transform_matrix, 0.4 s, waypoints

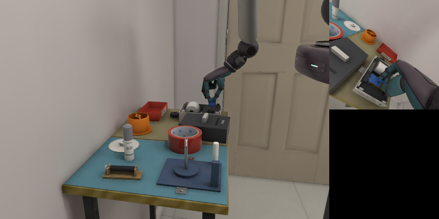R 389 -235 89, 6 -1 -100, 99 -14 6, 3, tips 16 37 124, 25 54 126, 6 54 125, -10 41 59, -21 40 54. Camera 484 794 387, 9 -94 -32, -100 -9 -2
matrix: 0.137 0.989 0.061 0.389 0.991 -0.137 -0.008 -0.235 0.000 0.061 -0.998 0.089; gripper: 0.003; thumb: 0.016 0.037 0.124; index: 0.025 0.054 0.126; middle: 0.006 0.054 0.125; ring: -0.010 0.041 0.059; little: -0.021 0.040 0.054

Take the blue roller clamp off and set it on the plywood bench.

matrix: 0.137 0.990 0.017 0.408 0.991 -0.137 0.003 -0.221 0.005 0.017 -1.000 0.138; gripper: 0.000; thumb: 0.020 0.070 0.106; index: 0.019 0.035 0.117; middle: 0.004 0.037 0.115; ring: -0.010 0.042 0.056; little: -0.022 0.041 0.051
